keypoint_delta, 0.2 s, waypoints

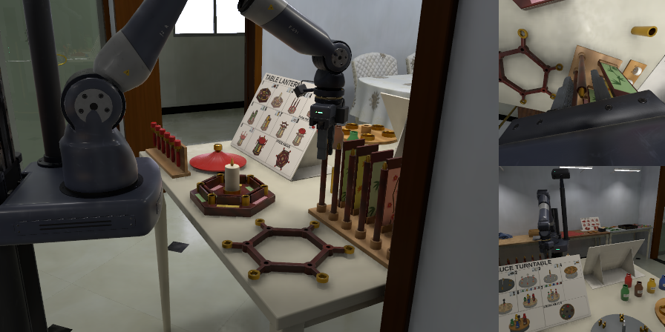R 183 316 1014, 0 100 0, 49 0 87, 33. Base. Camera 483, 0 33 94, 100 -1 0

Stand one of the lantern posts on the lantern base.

R500500500513499522488499477 B500500500
